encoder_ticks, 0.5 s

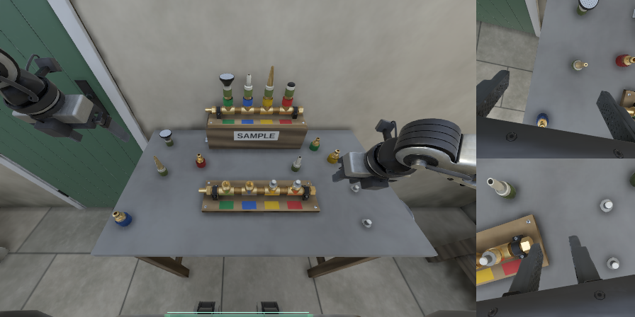R joints 44 76 -55 135 -121 80 62, 368 -287 125, 34 -3 -94, -9 -100 -1, 34. L joints 43 69 -26 119 -107 97 37, 426 340 223, 34 0 -94, -1 -100 0, 110. Torso joints 474. Base. Head 0 49. Camera 118 0 494, 66 0 -75, 0 -100 0
2552,2918,1424,3586,669,2960,2758,34,2533,2837,1752,3407,825,3157,2465,110,474,0,0,2048,2048,2606

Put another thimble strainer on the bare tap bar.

2475,3028,1405,3439,687,2777,2686,34,2532,2837,1752,3408,825,3157,2465,110,474,0,0,2048,2047,2605
